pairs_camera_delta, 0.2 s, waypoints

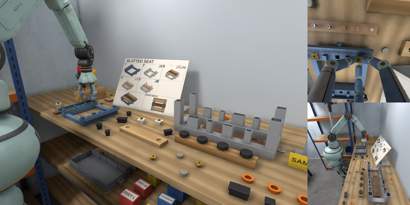R -358 -23 1050, 1 95 30, 90 -14 41, 16, tips 0 -16 146, 13 8 146, -15 8 146. Base. Camera 354, -2 -95 -30

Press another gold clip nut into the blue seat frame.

position x=+0 y=+3 z=+1 rotation rx=+0.0 ry=+0.1 rz=+0.0 grip=-7 thumb thumb_x=+0 thumb_y=+1 thumb_z=+1 index index_x=-1 index_y=+0 index_z=+1 middle middle_x=+0 middle_y=+0 middle_z=+1 | base forward=-1 left=+0 turn_left=+0.0
